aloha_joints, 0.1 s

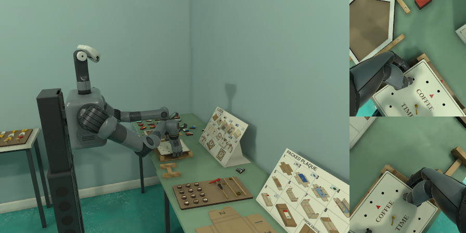R joints 50 -1 -55 64 38 -80 152, 577 166 48, 9 71 -70, 7 -70 -71, 8, tips 17 39 123, 25 66 124, 6 60 125, -14 63 121. L joints 23 42 -18 82 53 -85 104, 600 333 47, 9 -71 -70, -8 -70 71, 8, tips 17 -37 123, 25 -64 124, 6 -58 125, -14 -60 121. Torso joints 707. Base. Camera 93 -1359 830, 28 90 -32, 95 -30 -2
[0.395, 0.734, -0.308, 1.433, 0.919, -1.485, 1.815, 0.08, 0.017, -0.037, 0.123, 0.025, -0.064, 0.124, 0.006, -0.058, 0.125, -0.014, -0.060, 0.121, 0.869, -0.021, -0.954, 1.111, 0.669, -1.399, 2.647, 0.08, 0.017, 0.039, 0.123, 0.025, 0.066, 0.124, 0.006, 0.060, 0.125, -0.014, 0.063, 0.121, 0.707, 0.000, 0.000, 0.000]

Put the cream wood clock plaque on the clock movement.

[0.395, 0.728, -0.316, 1.431, 0.912, -1.479, 1.818, 0.00, 0.017, -0.040, 0.122, 0.025, -0.061, 0.124, 0.006, -0.053, 0.123, -0.014, -0.058, 0.120, 0.879, -0.015, -0.976, 1.101, 0.688, -1.383, 2.655, 0.00, 0.018, 0.042, 0.122, 0.025, 0.063, 0.124, 0.006, 0.055, 0.123, -0.014, 0.063, 0.121, 0.706, 0.000, 0.000, 0.000]
